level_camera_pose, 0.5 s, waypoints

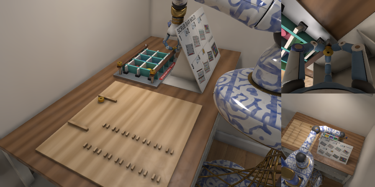R 179 455 1031, -2 100 0, 97 2 -22, 20, tips 0 -18 133, 15 9 133, -16 9 133. Base. Camera 522, -1 59 81, 100 2 0
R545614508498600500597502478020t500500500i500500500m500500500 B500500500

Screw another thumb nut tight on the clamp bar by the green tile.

R545613508499600500573501431023t500498500i502501500m499501500
